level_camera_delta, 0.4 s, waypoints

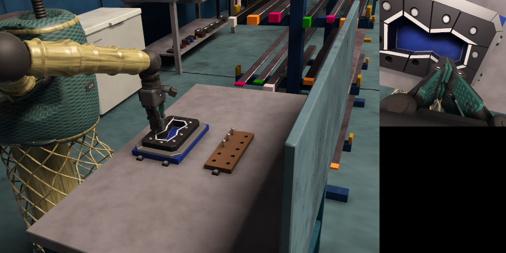R -160 606 1176, 2 100 -1, -43 0 -90, 0. Base. Camera 687, -4 47 88, 100 8 0

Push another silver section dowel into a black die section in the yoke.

R500522498 B500500500
